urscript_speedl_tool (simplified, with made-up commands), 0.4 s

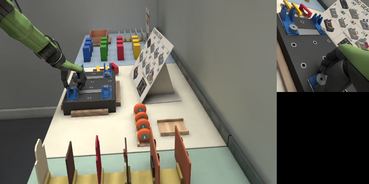R -288 484 1196, 1 100 0, 78 -1 63, 32, tips 15 24 124, 23 71 125, 6 71 125, -10 40 65. Base. Camera 566, -1 39 92, 100 3 0

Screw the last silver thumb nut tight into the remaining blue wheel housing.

speedl(in_tool([0.002, -0.002, -0.001, -0.02, 0.00, -0.27]), a=5)
rq_move(181)
set_thumb([0.000, 0.003, 0.000])
set_index([0.001, -0.003, 0.000])
set_middle([0.000, -0.005, 0.001])
set_ring([0.000, 0.000, 0.000])
set_base([0.000, 0.000, 0.000])
